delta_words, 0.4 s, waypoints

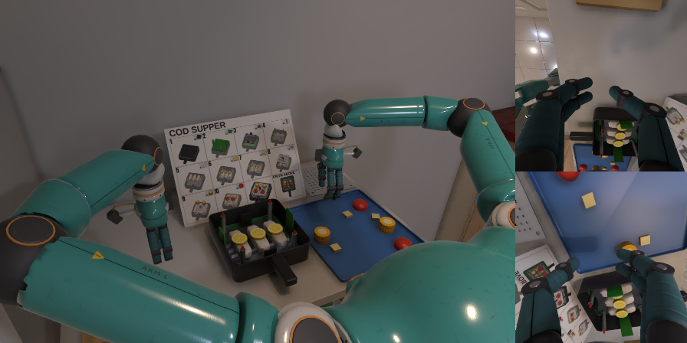R 202 582 862, -1 100 0, 20 1 -98, 53, tips 0 -41 146, 12 30 147, -12 29 147. L -208 548 578, 1 100 0, -40 0 92, 24, tips 0 20 145, 12 -20 147, -12 -20 146. Base. Camera 712, 0 52 86, 100 0 0

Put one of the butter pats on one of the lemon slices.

R right 62 down 14 away 29 ccw 8 close 14t500510499i500493498m500494499 L right 0 tipaway 0 close 1t500500500i500500500m500501500 B500500500
